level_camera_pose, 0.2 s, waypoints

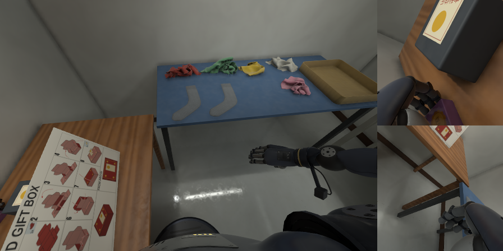R 312 574 255, 3 95 30, -97 -3 22, 84, tips 15 -3 124, 21 96 125, 4 97 125, -13 96 122, -27 95 107. L -774 687 75, -31 95 4, -13 0 -99, 56, tips 15 -9 125, 21 -80 125, 4 -81 125, -12 -80 122, -27 -74 109. Base. Head -9 52. Camera 1488, 0 78 62, 100 0 0
R578643314503595530403497522084t500500500i500500500m500500500r500500500l500500500 L307672269469595504487500401056t500500500i500500500m500500500r500500500l500500500 B500500500 E500500

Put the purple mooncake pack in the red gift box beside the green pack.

R578643314503596529402497522084i500501500l500502500 L307672269469595504486500401038t501476496i500508499m500505499r500502500l500495500 E501500
